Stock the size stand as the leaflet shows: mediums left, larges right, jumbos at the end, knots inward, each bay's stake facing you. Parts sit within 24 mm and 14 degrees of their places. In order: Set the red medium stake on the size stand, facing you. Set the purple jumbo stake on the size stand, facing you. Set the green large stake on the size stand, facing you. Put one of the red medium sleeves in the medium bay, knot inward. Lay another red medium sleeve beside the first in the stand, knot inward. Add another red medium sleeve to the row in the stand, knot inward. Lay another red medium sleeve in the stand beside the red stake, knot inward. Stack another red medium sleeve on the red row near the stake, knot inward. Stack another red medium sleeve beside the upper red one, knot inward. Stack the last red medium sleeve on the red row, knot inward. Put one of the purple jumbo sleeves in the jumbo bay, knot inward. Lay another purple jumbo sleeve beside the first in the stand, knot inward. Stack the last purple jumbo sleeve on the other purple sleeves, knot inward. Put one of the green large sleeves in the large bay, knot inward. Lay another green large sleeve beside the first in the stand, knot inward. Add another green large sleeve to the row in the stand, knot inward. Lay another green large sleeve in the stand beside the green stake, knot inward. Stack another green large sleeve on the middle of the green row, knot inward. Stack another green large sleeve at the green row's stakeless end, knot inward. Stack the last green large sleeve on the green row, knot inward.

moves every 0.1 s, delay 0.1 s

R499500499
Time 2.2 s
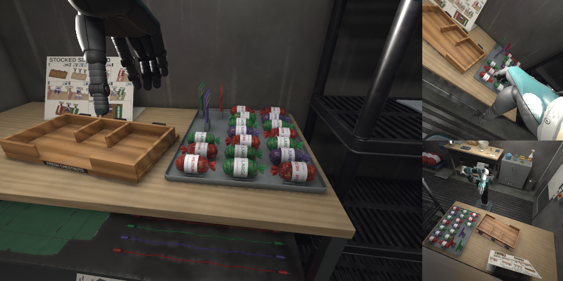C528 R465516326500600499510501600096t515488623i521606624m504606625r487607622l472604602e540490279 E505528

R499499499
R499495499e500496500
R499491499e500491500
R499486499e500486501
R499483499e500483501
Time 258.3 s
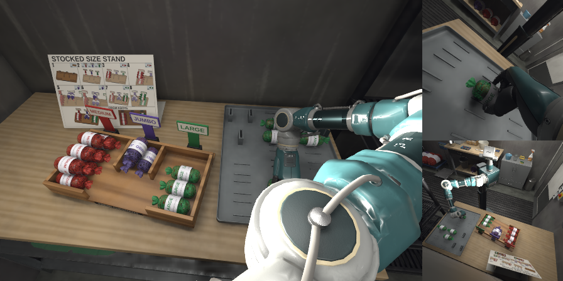C548 R555649341500600500491500400033t515513625i515578625m506544570r490540562l479539556e589553312 E445548

R499494499m500500497r500500497l500500498
R499487499m500500497r500500497l500500498
R497478499e505500491
R494471498500501500500m500500497r500501497l500501498
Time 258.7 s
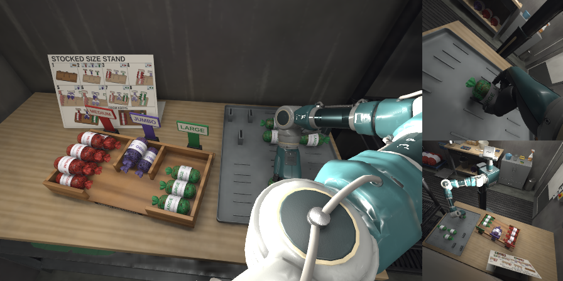C548 R555645341500600500492500400033t515514624i515578626m506544567r490540559l479540554e590553310 E445548

R485466496500502500500
R476465494500504500500m500500497l500501498
R462469493500507500500
R452475493500511500500m500501498r500501499l500501499
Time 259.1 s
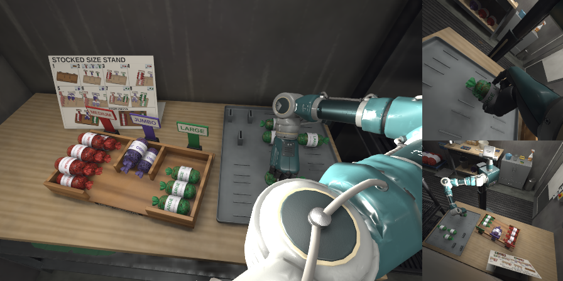C548 R546632339500600500486500401033t515513624i515578626m506544563r490541557l478541552e592552307 E445548

R444484494499517500500
R442490496499523500500e491509515
R443495500499529501500r499502499
R447497503500534501500
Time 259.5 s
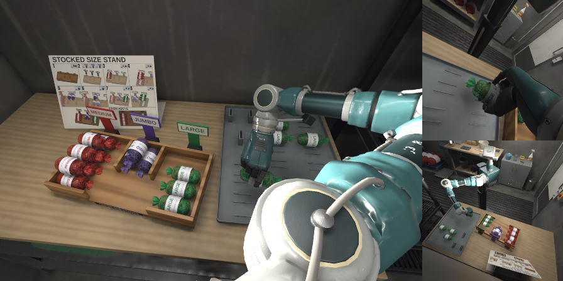C548 R524627338500600499458499409033t515514624i515578626m506545562r490542556l478542551e589554312 E445548

R453499506500539501500
R459500509500541502500
R465500511500542502500
R469500512500542502500e504502493
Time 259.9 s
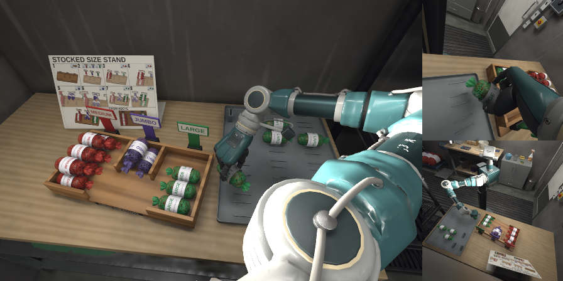C548 R507627341498600498416497445033t515514624i515578626m506545562r490543556l478542551e588554313 E445548

R473500513501542502500
R477499513501542503500
R482499512501538502500
R485499511502534501500
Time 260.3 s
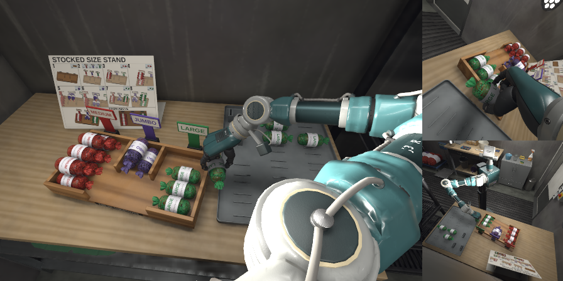C548 R497627347495600499400495499033t515514624i515578626m506545562r490543556l478542551e590552311 E445548

R486499511502531501500e496488505
R487499510502530502500e499500502
R488499509501529502500
R488498508501529502500
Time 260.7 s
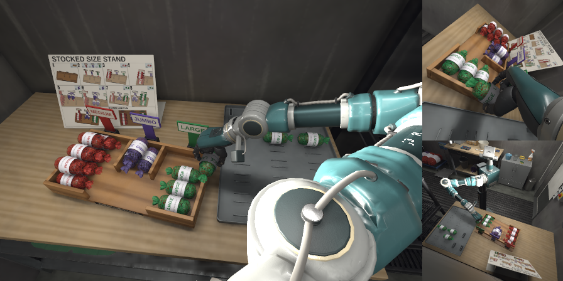C548 R492627351494600503408494539033t515514624i515578626m506545562r490543556l478542551e589550313 E445548

R487498509501532501500e496527505
R485498511502535501500e490528513
R484498513502538501500e479519526
R483497515502540501500e468499541
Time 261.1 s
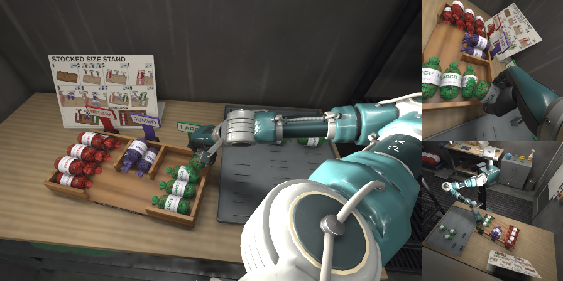C548 R487626356495600506436492576033t515513624i515578626m506545562r489543556l478542551e584560319 E445548

R482496515503542502500e453485552
R482498514503542501500
R483500513503540501500
R484501512502536500500
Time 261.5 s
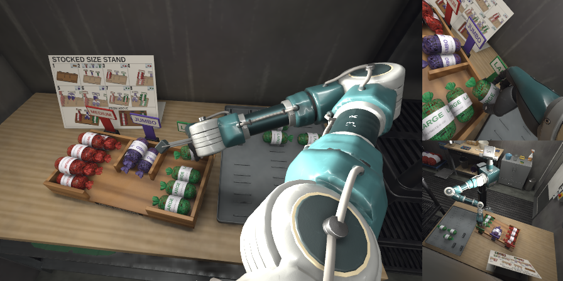C548 R481626362498599511487489599033t515513624i515578626m506545562r489543556l478542551e564554339 E445548

R488503509501530499500
R491504506501523499500
R495505503501515500500
R498504500500508500500
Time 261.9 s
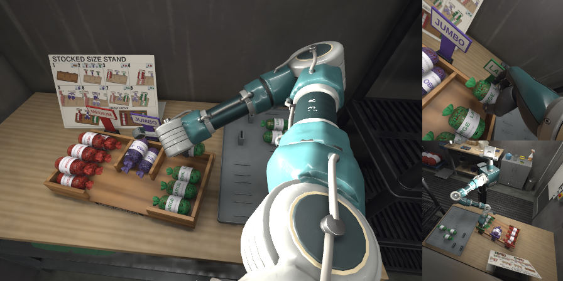C548 R477628365502599513521487597033t515513624i515578626m506545562r489543556l478542551e547552348 E445548

R500502499
hold
hold
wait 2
R501499498
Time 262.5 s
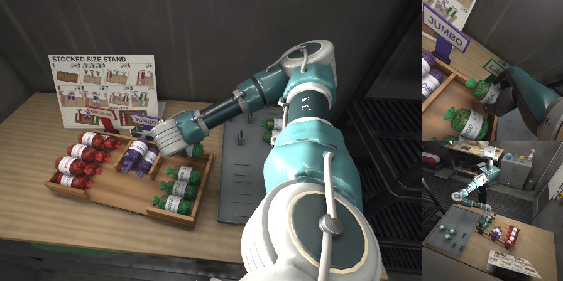C548 R477629365503599512523488597033t515513624i515578626m506545562r489543556l478542551e545552348 E445548

hold
R501499498
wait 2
R501506498
R502513497
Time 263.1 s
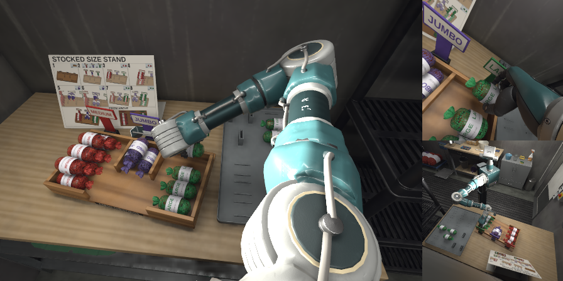C548 R477629365503599512523488597033t515513624i515578626m506545562r489543556l478542551e545552348 E445548

R503520497
R502522498
R501519498
R500514498t501514499i501486498e498509500
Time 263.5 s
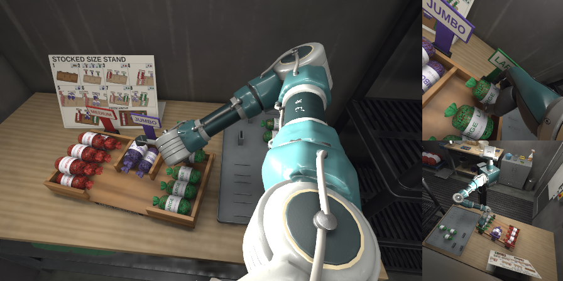C548 R478638365503599512523488597033t515513624i515578626m506545562r489543556l478542551e542554349 E445548

R500508499t500505500i500495500
Rt500499500i500501500
R500500498t500499500i500501500
Rt500498500i500501500
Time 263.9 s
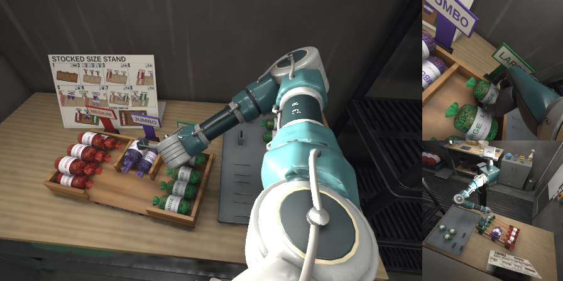C548 R478640365503599512523488597035t515513625i515580626m506545562r489543556l478542551e542556349 E445548

Rt500497500i500502500
Rt500495500i500503500
Rt500493500
hold
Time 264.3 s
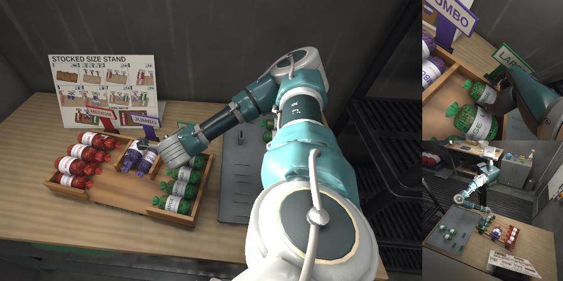C548 R478640365503599512523488597036t515513625i515582626m506545562r489543556l478542551e542556349 E445548

Rt500492500
Rt500491499
Rt500491499
Rt500490499
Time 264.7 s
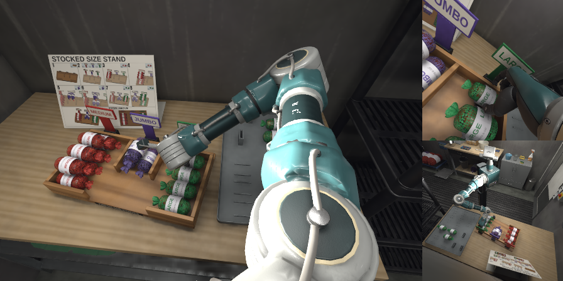C548 R478640365503599512523488597037t515512624i515582626m506545562r489543556l478542551e542556349 E445548

R500496497
R500490496t500489500
R501482495500497501500
R503477495499493501500t500490500i500503500m500500501r500499501l500500501
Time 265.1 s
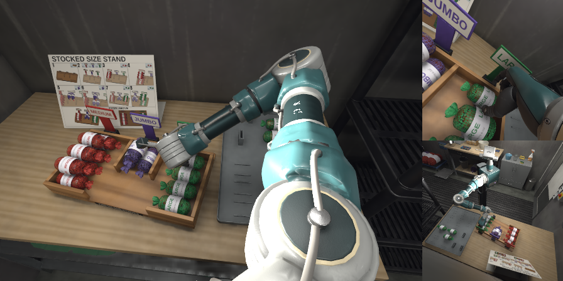C548 R478637364502599512522488597045t515504624i515583626m506545562r489543556l478542551e544555349 E445548

R506472496498486501500t500499500m500499505r500498504l501498503
R509470495496478500500t500506500i500502500m500498507r500499503l500499503
R513472496494470499500t500508500m500498508r500499506l501498505
R515477496493464499500m500500506l500500503
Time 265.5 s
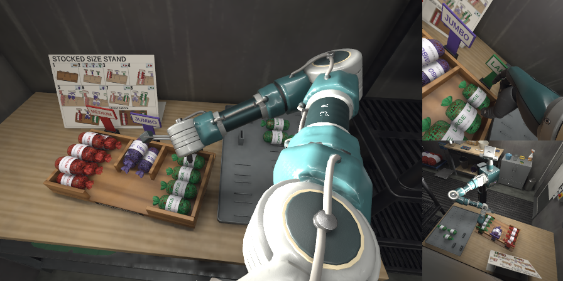C548 R481626363499600507494493600043t515506624i515585626m506543570r490541560l478540555e562554340 E445548

R516482497492460498500m500501504r500500502l500500503e557506455
R516483497492458497500r500500502l501500502
R515484497493458496500t500501500m500500501r500500502e532495468
R516484497494458495500m500500501
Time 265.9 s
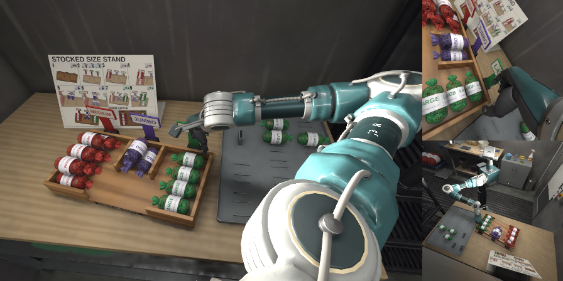C548 R487619361502600496441504581041t515508624i515585626m506544573r490541564l479540558e580555324 E445548

R515483497495459494500r500500502l500500501
R514484497495460494500
R516485496496459493500r500499501
R520487496497458492500
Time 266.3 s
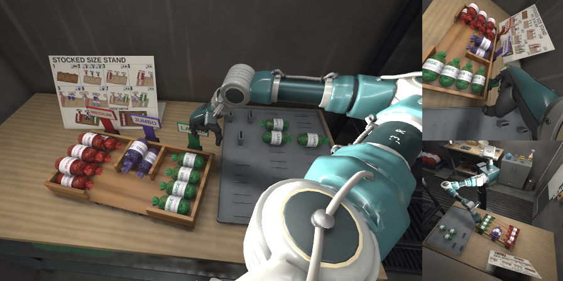C548 R494613361514599495408515536041t515509624i515585626m506544574r490541566l478540559e583552321 E445548

R526489496498457492500l501499500
R533492497499456492500
R541495499500456492500
R548498503501456491500
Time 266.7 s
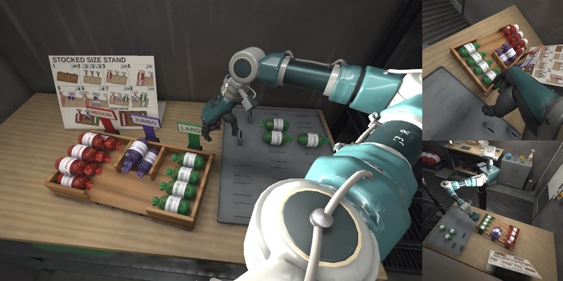C548 R507609361524597506406525478041t515509624i515585626m506544574r490540566l479539559e584551320 E445548

R553500507503457492500
R556503513504458493500
R557507518504460493500
R555514524504463494500
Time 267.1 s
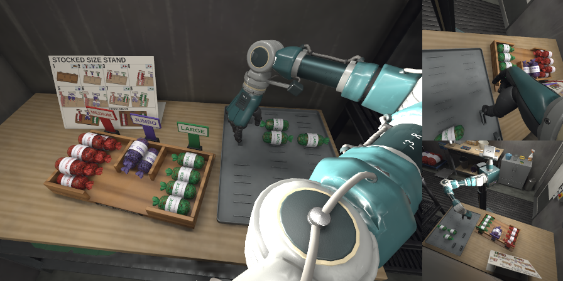C548 R529610367523594526435535432041t515509624i515585626m506544574r490540566l479539559e587550316 E445548

R551523528504467495500
R547532531505471496500
R542538532505474497500
R537542531504477498500
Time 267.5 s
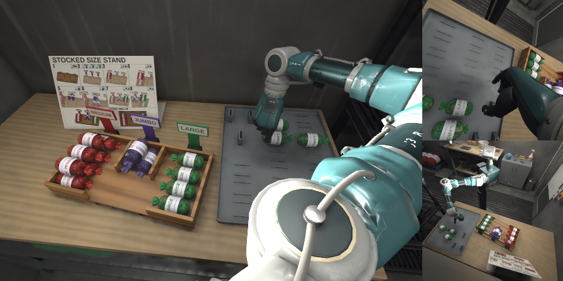C548 R548622379514591540469542415041t515509624i515585626m506544574r490540566l479539559e586549316 E445548

R532541527504481498500e491507513
R525535522503485499500
R518526516503489499500
R510517509502493499500
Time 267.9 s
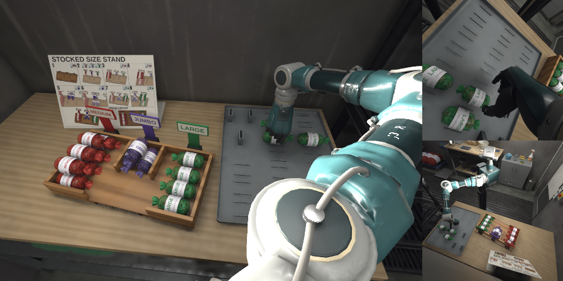C548 R558636389505589546489546412041t515509624i515585626m506544574r490540566l479539559e583550320 E445548

R504510503501496500500
hold
hold
hold
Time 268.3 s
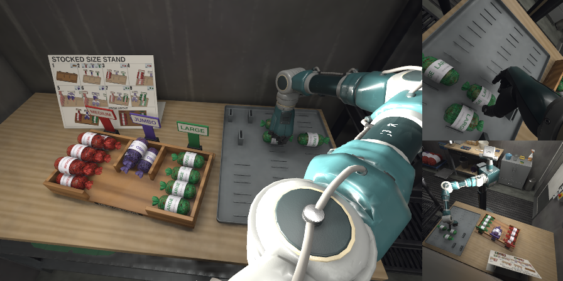C548 R560639391504588547492547412041t515509624i515585626m506544574r490540566l479539559e582551321 E445548

hold
hold
hold
hold
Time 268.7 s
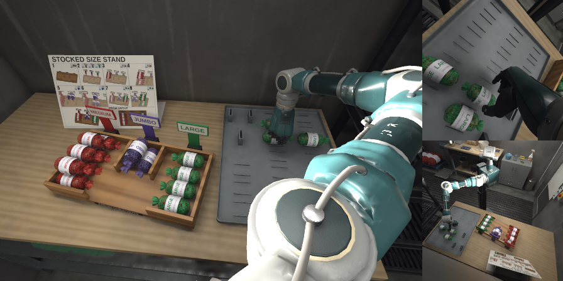C548 R560639391504588547492547412041t515509624i515585626m506544574r490540566l479539559e582551321 E445548

hold
hold
hold
hold
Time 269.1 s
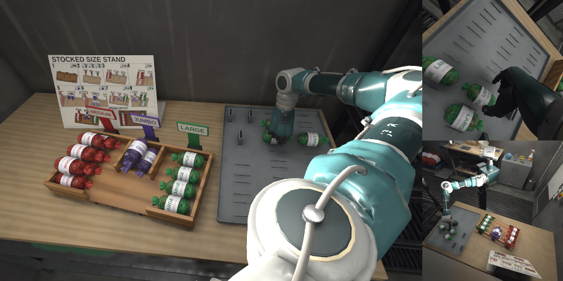C548 R560639391504588547492547412041t515509624i515585626m506544574r490540566l479539559e582551321 E445548

hold
hold
hold
hold
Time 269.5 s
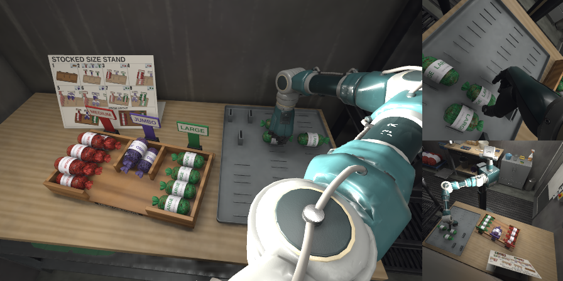C548 R560639391504588547492547412041t515509624i515585626m506544574r490540566l479539559e582551321 E445548

hold
hold
R499501499
R500506501
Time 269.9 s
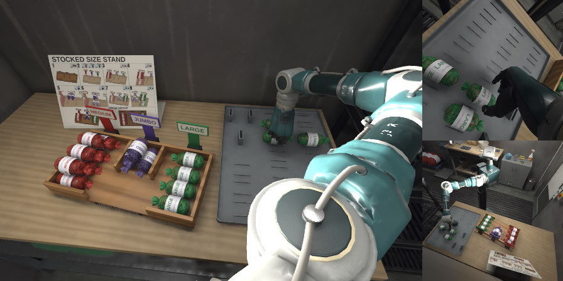C548 R560639391504588547492547412041t515509624i515585626m506544574r490540566l479539559e582551322 E445548

R501513504
R502519508
R501522510
R501519509
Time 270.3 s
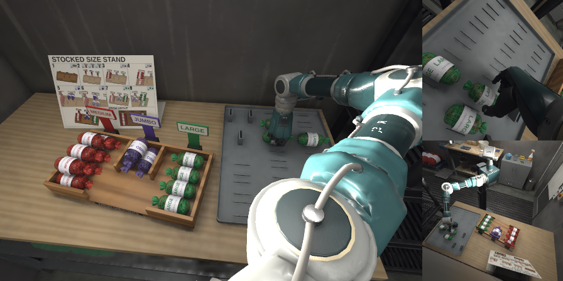C548 R560646394504588547492547412041t515509624i515585626m506544574r490540566l479539559e578552326 E445548

R500513506t500503500i500499499
R500507502t500505500i500497499
R500503500t500505500i500495500
Rt500504500i500494500
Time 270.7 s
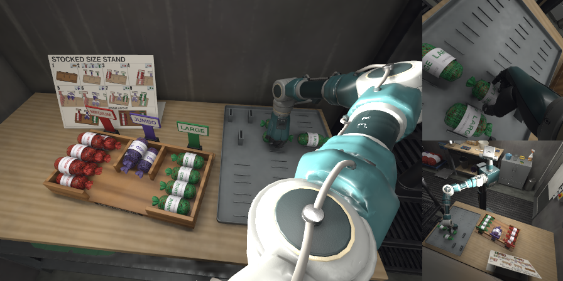C548 R561650396504588547492547412036t515512624i515582625m506544574r490540566l479539559e575553329 E445548

R500499499t500499500i500495500
Rt501502500i501498500
Rt501509500i501492500m500500498r500500499l500501499
Rt501517498i502486498m500500497r500500497l500500497
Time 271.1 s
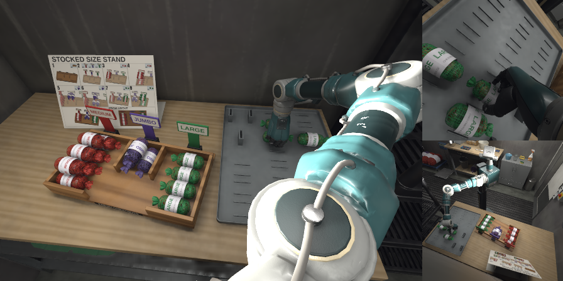C548 R561650396504588547492547412034t515513624i515579625m506544574r490540566l479539559e575553329 E445548

Rt501518498i502483498m500500497l501500497
Rt501518497i502482497m500500497r500500497l501501497
Ri501482497m500500497r500500497
Rm500500497l500500498
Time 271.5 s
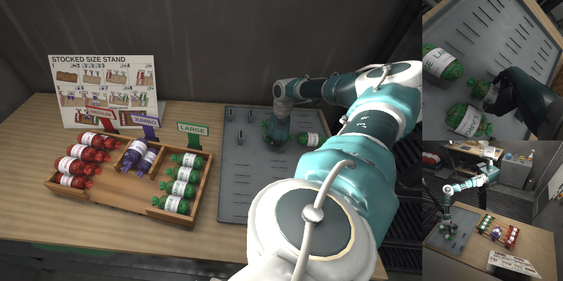C548 R561650396504588547492547412032t515514624i516579625m506544569r490540562l479540555e575553329 E445548

Rm500500497r500500497l500500498
R499496497
R499491494m500500497r500501497l500501498
R498484489
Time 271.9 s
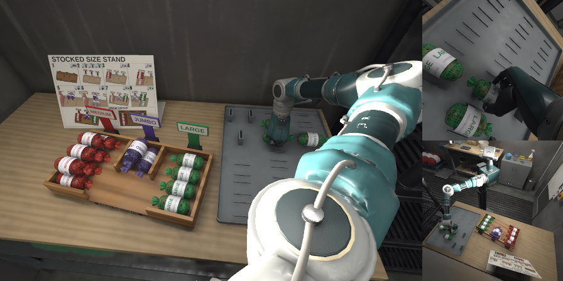C548 R560649395504588547492547412032t515514624i515579625m506544566r490540559l479540553e576552328 E445548

R497476484500501500500m500500497l500501498
R492471476500504500500
R485470468500507500500m500501498r500501499l500501499e520496476
R476473461500512500500
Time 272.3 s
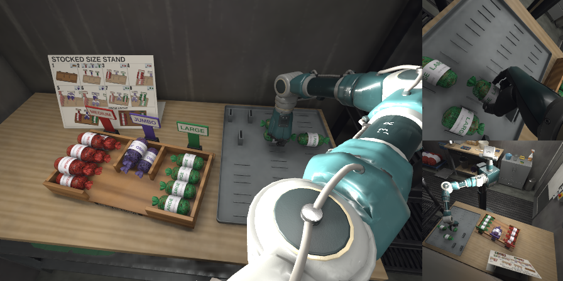C548 R557639386506588546488547412032t515514624i515579625m506544563r490541557l478541551e584550319 E445548

R468479457499518500500
R461484455499525500500r500502499
R456488456499531501500e505499492
R454490460499536501500e502501497
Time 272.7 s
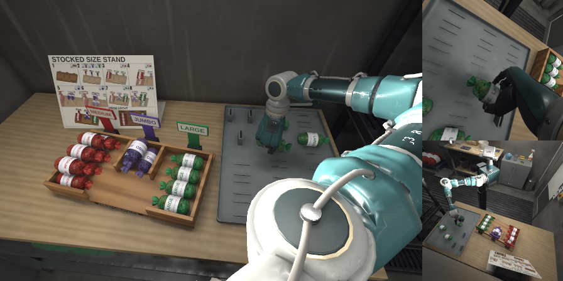C548 R543631369520589541461546420032t515514624i515579625m506545562r490543556l478542551e588548313 E445548

R454491465498540502500e499502502
R456491470499542502500e496502505
R457492475499543502500
R459493479499543503500
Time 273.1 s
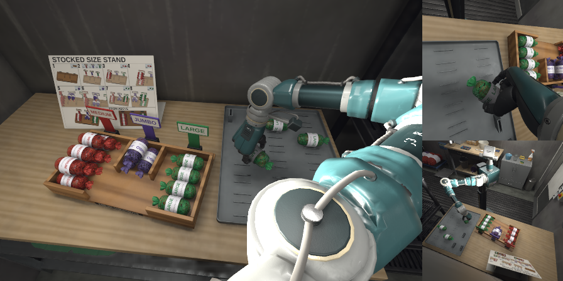C548 R526628356537590522423543453032t515515624i515579625m506545562r490543556l478542551e588548314 E445548

R461492483500543503500
R463493485500543503500e495502508
R463493487500543503500e493504510
R464493490501543503500e491504512
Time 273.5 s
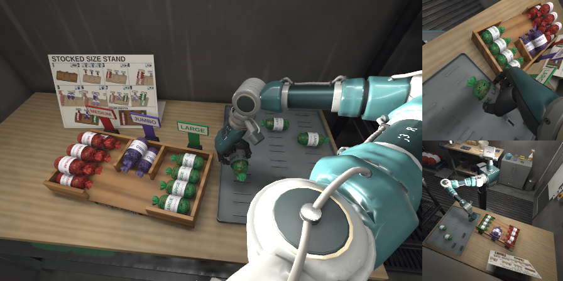C548 R511625349540592498408540505032t515514624i515579625m506545562r490543556l478542551e585549318 E445548

R466493492501543502500e491504513
R466493494502543503500e488503515
R467494495502543503500e485504518
R468494496502543502500e481505521
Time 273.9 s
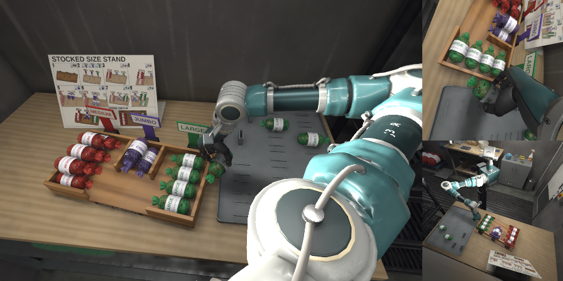C548 R498623346529593478426537556032t515514624i515579625m506545562r490543556l478542551e580550325 E445548

R468494498502543502500
R468494499503543502500
R468494498503543502500
R470495497503541501500
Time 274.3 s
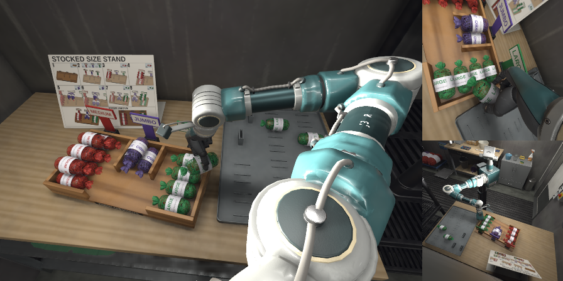C548 R484621345511594468470533589032t515514624i515579625m506545562r490543556l478542551e569552335 E445548

R472496497502539501500
R476499497502533501500
R481501497502526500500t500518497
R488502497501518500500
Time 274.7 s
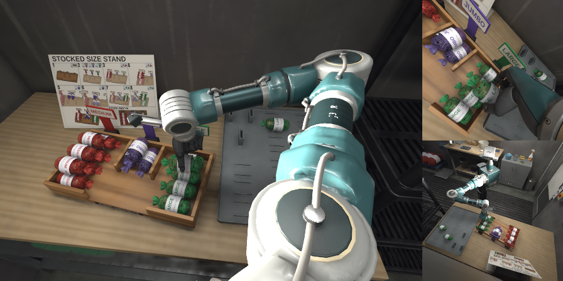C548 R474621345496595469513531594032t515515624i515579625m506545562r490543556l478542551e555554344 E445548

R494503498500510500500
R498503498500504500500
hold
hold
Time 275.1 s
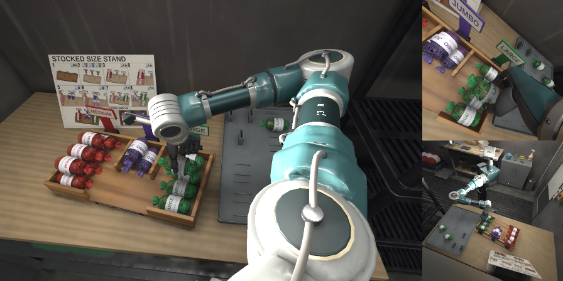C548 R472622344493595470522531592032t515515624i515579625m506545562r490543556l478542551e551555346 E445548

hold
hold
hold
hold
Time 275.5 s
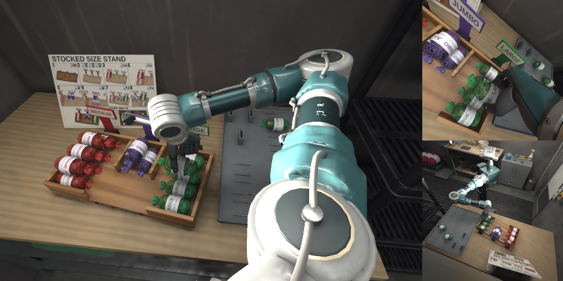C548 R472622344493595470522531593032t515515624i515579625m506545562r490543556l478542551e551555346 E445548

hold
hold
hold
hold
